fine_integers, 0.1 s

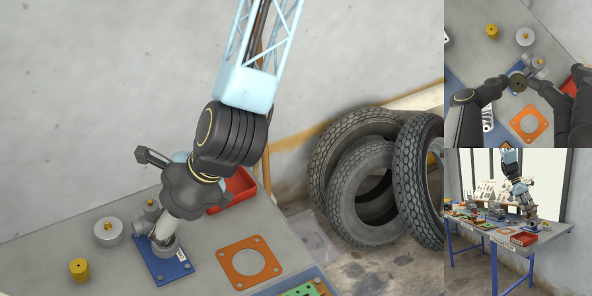R 769 -151 133, 37 -24 -90, -49 -87 2, 29, tips 0 -27 176, 30 97 175, 0 26 178, -30 94 176. Camera 803 567 1045, -13 -68 -72, -98 19 -1
76889,-15102,13321,28384,-7420,6478,2944,0,-2719,17599,3034,9741,17550,0,2556,17813,-3034,9420,17600

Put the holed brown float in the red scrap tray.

76603,-15512,15850,28387,-7412,6442,1442,0,-2122,17443,3034,9604,17596,0,1546,17501,-3034,9500,17564
